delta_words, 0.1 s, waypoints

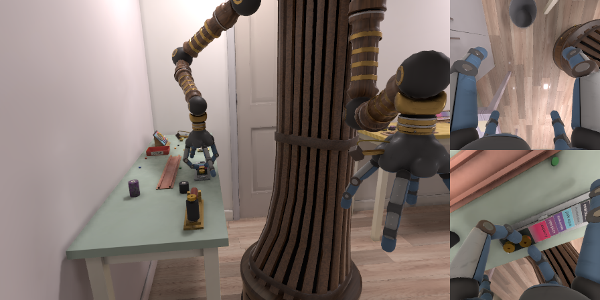R -123 409 1162, 0 100 0, 91 0 41, 24, tips 0 -22 162, 146 0 157, 0 22 163, -146 0 158. L 352 298 494, 0 100 0, -74 0 67, 195, tips 0 110 179, 110 0 179, 0 -110 179, -110 0 179. Base. Camera 445, -1 27 96, 100 4 0

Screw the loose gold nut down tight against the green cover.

R away 1 ccw 23 close 1t500500500i500500501m500500500r500500500 L right 0 tipaway 0 B500500500
